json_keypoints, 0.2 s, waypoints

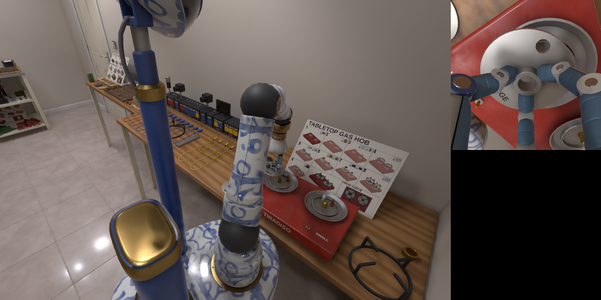R 439 214 140, 1 1 -100, 63 -77 0, 23, tips 0 -18 146, 19 11 146, -17 10 146. Base. Camera -190 -265 731, 50 66 -56, 80 -59 1
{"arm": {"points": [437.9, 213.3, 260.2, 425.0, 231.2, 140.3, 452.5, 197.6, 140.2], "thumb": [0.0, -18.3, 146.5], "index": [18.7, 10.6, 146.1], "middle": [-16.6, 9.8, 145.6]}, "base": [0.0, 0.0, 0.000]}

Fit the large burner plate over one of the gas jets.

{"arm": {"points": [451.9, 188.0, 260.4, 443.9, 199.5, 140.4, 462.0, 177.3, 140.5], "thumb": [0.0, -5.4, 140.5], "index": [3.8, 1.0, 138.2], "middle": [-2.9, 1.1, 138.0]}, "base": [0.1, -0.1, 0.000]}
